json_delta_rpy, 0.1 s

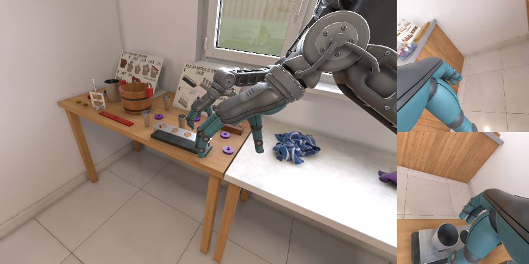R 527 -131 134, 1 1 -100, 90 44 1, 64, tips 15 7 125, 24 86 125, 6 86 125, -10 40 66. L 480 297 337, 0 0 -100, -100 0 0, 96, tips 15 12 123, 21 -106 124, 4 -106 125, -13 -107 122. Base. Camera 557 601 562, -3 -84 -54, -100 -1 6

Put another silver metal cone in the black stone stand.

{"right": {"position": {"x": 11.4, "y": -19.0, "z": 0.7}, "rotation": {"roll": 0.0, "pitch": 0.0, "yaw": -1.3}, "grip": 0.68}}
